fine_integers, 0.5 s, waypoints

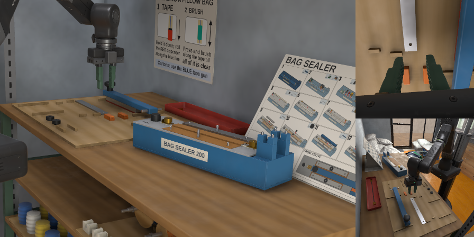R 650 143 105, 0 0 -100, 97 -23 0, 32. Base. Camera -607 -1275 461, 73 64 -24, 67 -75 4
65033,14348,10516,24651,19430,-14,3153,0,0,0

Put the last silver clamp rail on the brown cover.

66769,23641,7258,25016,19038,56,3153,7,-1,-2
